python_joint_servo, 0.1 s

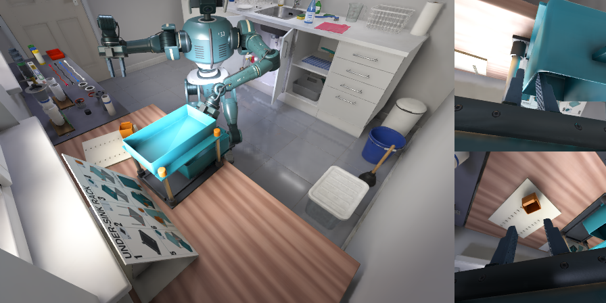R joints 126 103 -87 122 -85 109 -153, 303 -466 282, 33 -5 -94, 15 99 0, 42. L joints 89 11 -105 86 61 -35 42, 540 -126 92, 43 -57 -70, 79 61 -1, 20. Torso joints 311. Base. Camera 1347 -129 742, -69 12 -71, 18 98 0
right.servo_j([2.203, 1.801, -1.524, 2.133, -1.490, 1.905, -2.663])
right.gripper.move(0.042)
left.servo_j([1.555, 0.188, -1.835, 1.505, 1.060, -0.604, 0.735])
left.gripper.move(0.020)
torso.move(0.311)
base.move(0.000, 0.000, 0.000)

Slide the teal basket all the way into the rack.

right.servo_j([2.201, 1.800, -1.521, 2.133, -1.490, 1.905, -2.663])
left.servo_j([1.622, 0.242, -1.839, 1.584, 1.130, -0.611, 0.699])
left.gripper.move(0.060)
